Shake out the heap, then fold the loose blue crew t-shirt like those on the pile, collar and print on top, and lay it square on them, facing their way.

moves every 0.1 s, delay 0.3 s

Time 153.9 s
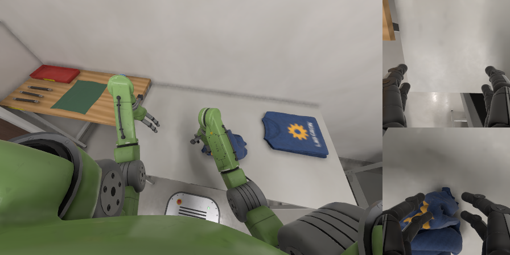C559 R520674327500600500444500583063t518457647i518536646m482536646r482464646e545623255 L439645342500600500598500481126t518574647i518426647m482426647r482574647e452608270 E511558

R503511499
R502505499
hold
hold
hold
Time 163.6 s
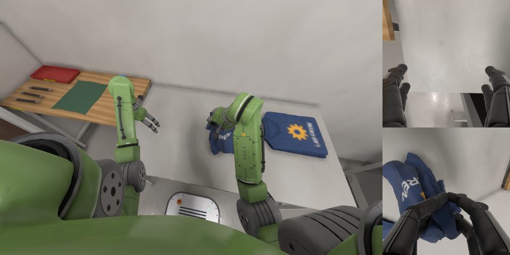C559 R529622336484587547414465536000t519498646i518506647m482503646r482482644e550616247 L439645342500600500598500481126t518574647i518426647m482426647r482574647e452609270 E511558

R506463507513489499500e502498512
R505462507512489499500e503496513
R505462506512489499500r500539478e504495516
R504461505512490499500e504497519
R504460504511491498500e504491519
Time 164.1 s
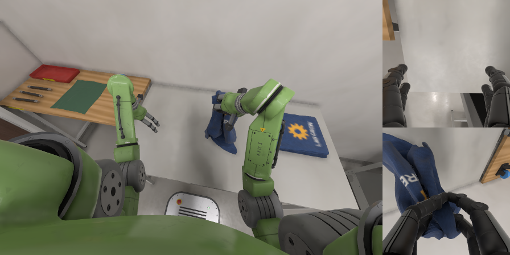C559 R532602341475575561408461510000t519498646i518506647m482503646r482482644e551614253 L439644342500600500598500481126t518574647i518426647m482426647r482574647e452608270 E511558

R503458503510493497500e503486521
R502457503509495496500e502484524
R502458503508496496500e502482527
R502457503508496496500e503479526
R503456503508496496500e503478526
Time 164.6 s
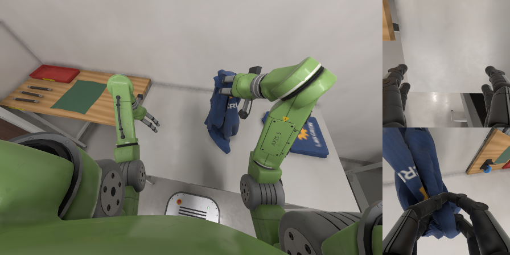C559 R533583344468565569407464491000t519498646i518506647m482503646r482482644e552610261 L439644342500600500598500481126t518574647i518426647m482426647r482574647e452608270 E511558

R503455503508496496500
R502455502508496496500e503474523
R501455502508496496500
R502454502508496496500
R502454502508496496500
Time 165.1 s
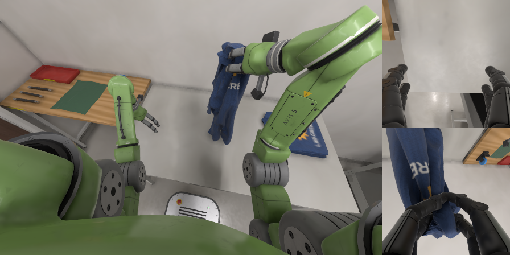C559 R535558346468557576406474479000t519498646i518506647m482503646r482482644e554596276 L439645342500600500598500481126t518574647i518426647m482426647r482574647e452609270 E511558

R502453501509496497500e505469519 Le500501501
R501453501509496497500
R501452501508496496500
R501452501508496496500r500538478
R501451500509496496500
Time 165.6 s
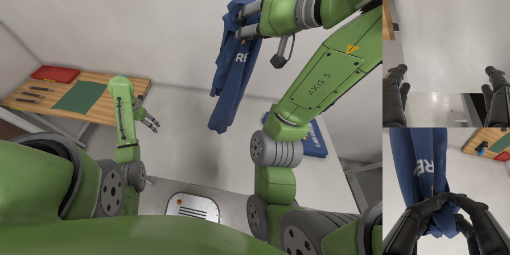C559 R535534349465548580406484469000t519498646i518506647m482503646r482483644e556580285 L439646342500600500598500481126t518574647i518426647m482426647r482574647e452609270 E511558

R500451500509496496500
R500452499508496496500
R500460499507497497500
R500471499506498498500
R500484498
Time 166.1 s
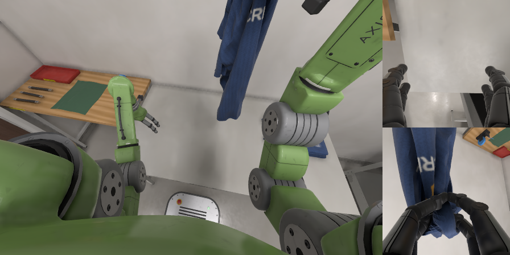C559 R535509350463541583408496461000t519498646i518506647m482503646r482483644e558560291 L439646342500600500598500481126t518574647i518426647m482426647r482574647e452609270 E511558

hold
R500499498
hold
hold
hold
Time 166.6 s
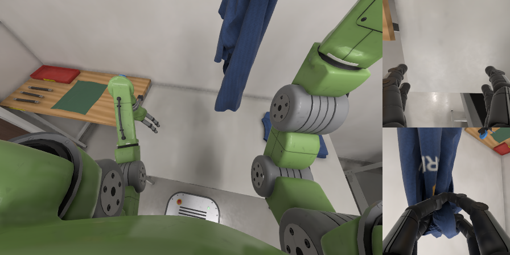C559 R535501350462538584409499459000t519498646i518506647m482503646r482483644e559554293 L439646342500600500598500481126t518574647i518426647m482426647r482574647e452609270 E511558

hold
R500500497500499500500
hold
hold
hold
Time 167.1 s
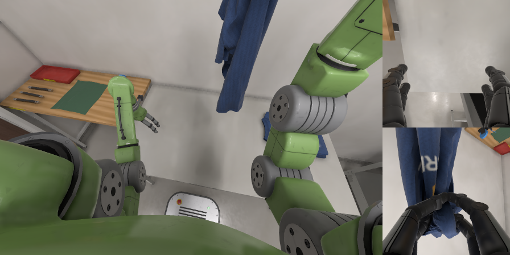C559 R535501350461537584409499459000t519498646i518506647m482503646r482483644e559554293 L439646342500600500598500481126t518574647i518426647m482426647r482574647e452609270 E511558

E499497
E491479
E479450
E468421
E462408
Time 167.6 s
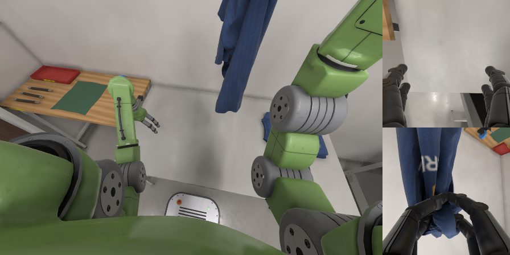C558 R535502350461537584409499458000t519498646i518506647m482503646r482483644e559555293 L439646342500600500598500481126t518574647i518426647m482426647r482574647e452609270 E511558

E466416
E477444
hold
hold
hold
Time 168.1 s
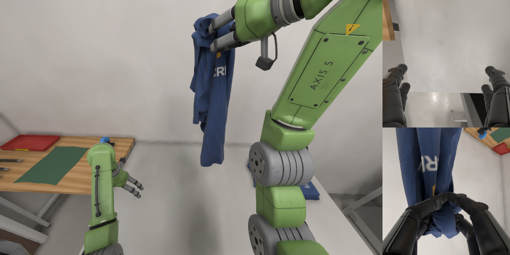C535 R514510349447537576418499443000t519498646i518506647m482503646r482483644e547563297 L421654324500600500600500499126t518574647i518426647m482426647r482574647e446618256 E501534

hold
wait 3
L501494500503502499500
L501488501506504499500
L502482502509506498500
L504477502511507497500
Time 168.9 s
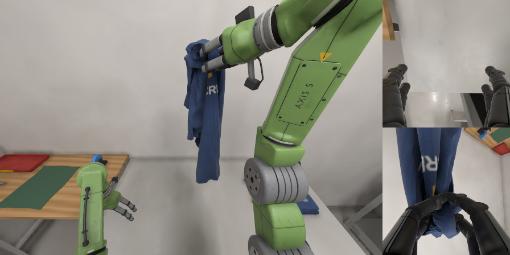C532 R512511349445537575419499442000t519498646i518506647m482503646r482483644e546564298 L419655322500600500600500501126t518574647i518426647m482426647r482574647e446619254 E500532

L505474503513508496500e499502494
L505473503513508496500e499504496
L505473502513508496500e498503497
L505472502513508496500
L506472502512508497500
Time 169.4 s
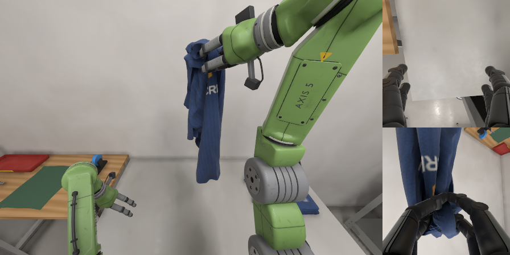C532 R512510349445538575419499441000t519498646i518506647m482503646r482483644e546563298 L421643325506598519599496488126t518574647i518426647m482426647r482574647e446619251 E500532

L507471502512508497500
L507470501513508496500
L507470500513509496500
L507470500513509496500
L507469500513508496500
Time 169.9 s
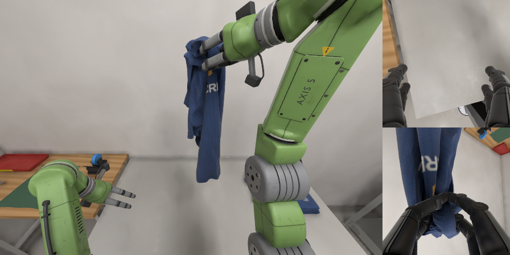C532 R512510349445537575419499442000t519498646i518506647m482503646r482483644e546563298 L424628327516591540596496472126t518574647i518426647m482426647r482574647e445619250 E500532

L508468499513508496500
L508468498513508496500
L508467498512508495500
L508466498511509494500
L508466497511509493500
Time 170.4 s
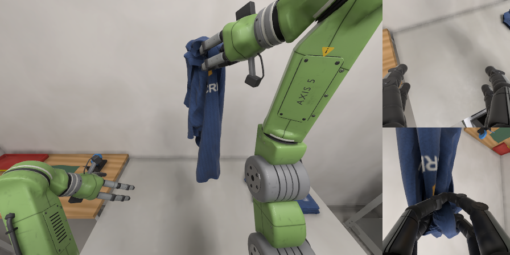C532 R512510349445537575419499442000t519498646i518506647m482503646r482483644e546563298 L428611328528577556590498457126t518574647i518426647m482426647r482574647e443618250 E500532

L509466497510509491500
L510465497510509490500
L511463496510508490500
L512462496509508491500
L513462496509509491500
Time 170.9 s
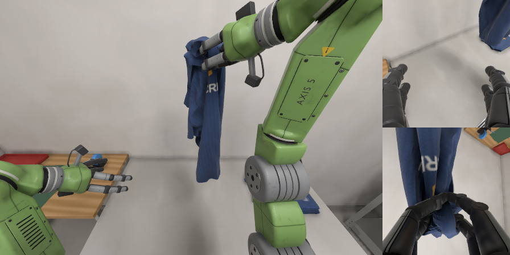C532 R512510349445537575419499441000t519498646i518506647m482503646r482483644e546563298 L433593327547561564582497443126t518574647i518426647m482426647r482574647e437615253 E500532

L514462496510509490500
L515461496510509490500
L516459496510508491500
L516458496510508490500
L517458495510509490500
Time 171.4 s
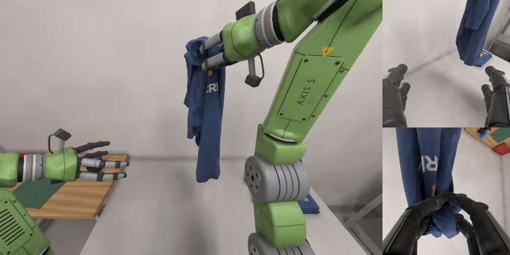C532 R512510349445537575419499442000t519498646i518506647m482503646r482483644e546563298 L440573326565540564571495430126t518574647i518426647m482426647r482574647e430611258 E500532

L518458495510509490500
L518457496510508490500
L518457496510508490500
L515464496508507492500
L512474497506505494500
